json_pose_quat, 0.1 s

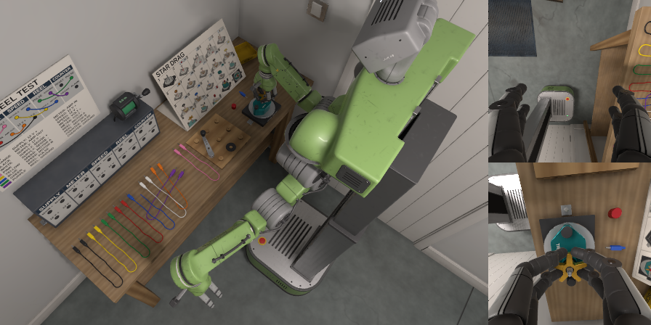R 465 -207 98, 0 0 -100, 100 -5 0, 4, tips 18 -10 145, 18 10 146, -18 18 146, -18 -18 146. L 151 567 190, 1 -1 -100, 100 0 1, 126, tips 18 74 147, 18 -74 147, -18 -74 147, -18 74 147. Base. Camera -26 639 1309, 26 -39 -88, -79 -62 4
{"right": {"position": [0.465, -0.207, 0.098], "rotation": [0.001, 0.725, 0.689, -0.001], "gripper": 0.004, "thumb": [0.018, -0.010, 0.145], "index": [0.018, 0.010, 0.146], "middle": [-0.018, 0.018, 0.146], "ring": [-0.018, -0.018, 0.146]}, "left": {"position": [0.151, 0.567, 0.190], "rotation": [0.005, 0.706, 0.708, 0.001], "gripper": 0.126, "thumb": [0.018, 0.074, 0.147], "index": [0.018, -0.074, 0.147], "middle": [-0.018, -0.074, 0.147], "ring": [-0.018, 0.074, 0.147]}, "base": [0.000, 0.000, 0.000]}

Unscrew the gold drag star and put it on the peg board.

{"right": {"position": [0.462, -0.207, 0.098], "rotation": [0.001, 0.642, 0.766, -0.002], "gripper": 0.000, "thumb": [0.018, 0.000, 0.141], "index": [0.018, -0.007, 0.137], "middle": [-0.018, 0.000, 0.138], "ring": [-0.018, 0.002, 0.138]}}
